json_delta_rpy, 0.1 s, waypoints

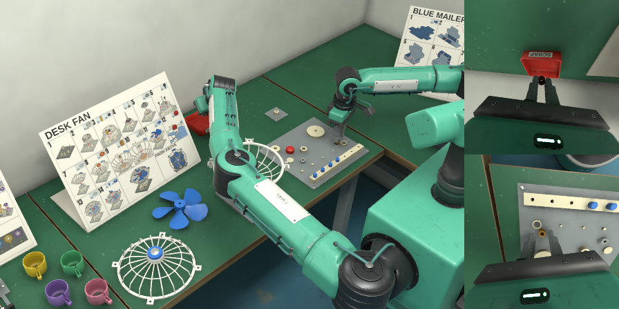R 550 -328 37, 0 1 -100, -23 97 1, 27. L 883 -60 87, 56 -21 -80, 28 96 -6, 15. Base. Camera -219 899 1168, 54 -53 -65, -69 -72 1

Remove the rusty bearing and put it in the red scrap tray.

{"right": {"position": {"x": 0.0, "y": 0.1, "z": -0.2}, "rotation": {"roll": -0.2, "pitch": 0.0, "yaw": 0.5}}, "left": {"position": {"x": 32.6, "y": -12.6, "z": -22.5}, "rotation": {"roll": 2.9, "pitch": -4.6, "yaw": -5.3}, "grip": 0.00}, "base": {"forward": -0.1, "left": -0.6, "turn_left": 0.0}}
